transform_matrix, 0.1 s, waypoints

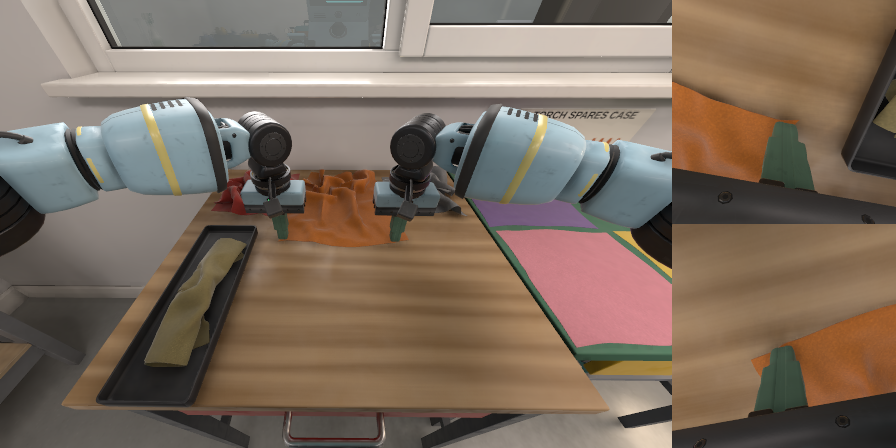R 605 -130 794, 1 0 -100, 2 100 0, 0. L 613 116 794, 0 1 -100, 1 100 1, 0. Base. Head 0 42. Camera 246 0 1149, 74 0 -67, 0 -100 0
right matrix: -1.000 0.016 0.007 0.605 0.016 1.000 0.005 -0.130 -0.007 0.005 -1.000 0.794; gripper: 0.000
left matrix: -1.000 0.008 0.003 0.613 0.008 1.000 0.007 0.116 -0.003 0.007 -1.000 0.794; gripper: 0.000
base: 0.000 0.000 0.000
head: -0.002 0.733

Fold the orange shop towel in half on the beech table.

right matrix: -1.000 0.014 0.008 0.605 0.014 1.000 0.003 -0.130 -0.008 0.003 -1.000 0.792
left matrix: -1.000 0.008 0.008 0.613 0.008 1.000 0.010 0.116 -0.008 0.010 -1.000 0.792
head: 0.001 0.737
